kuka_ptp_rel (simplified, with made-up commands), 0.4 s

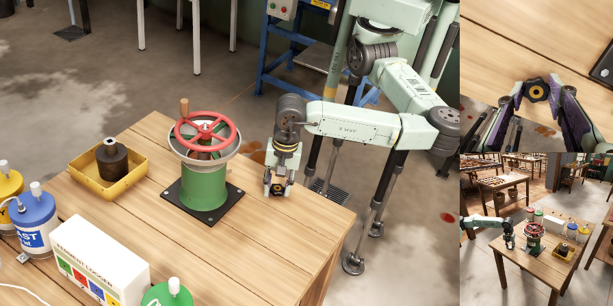R joints -55 90 85 116 88 94 -87, 664 -22 22, 0 1 -100, 43 -90 0, 37. Torso joints 618. Base. Camera 1479 342 902, -63 -41 -66, -58 81 6

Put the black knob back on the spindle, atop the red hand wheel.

PTP_REL {A1 0.44, A2 5.38, A3 -6.81, A4 -1.89, A5 -7.57, A6 3.90, A7 -7.71}
GRIP(1.0)
